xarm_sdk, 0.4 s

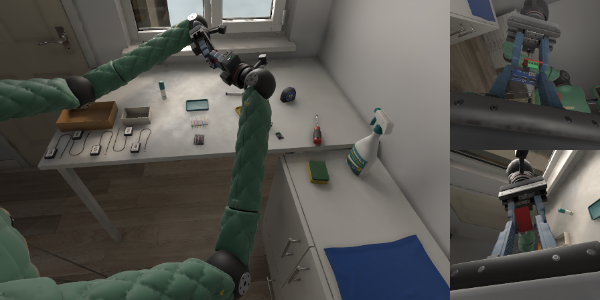R 853 66 354, 20 98 -6, 47 -15 -87, 36. L 851 94 345, -50 -86 -14, -49 14 86, 44. Camera 310 -466 746, 50 45 -74, 68 -74 1
right.set_servo_cartesian([852.6, 65.5, 354.4, -94.0, -29.4, -9.5])
right.set_gripper_position(280)
left.set_servo_cartesian([851.5, 94.0, 344.8, 99.4, -29.0, -34.8])
left.set_gripper_position(340)

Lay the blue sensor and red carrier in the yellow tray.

right.set_servo_cartesian([849.8, 52.9, 355.1, -94.1, -29.3, -9.5])
right.set_gripper_position(278)
left.set_servo_cartesian([854.6, 103.6, 338.9, 100.2, -29.1, -34.9])
left.set_gripper_position(264)
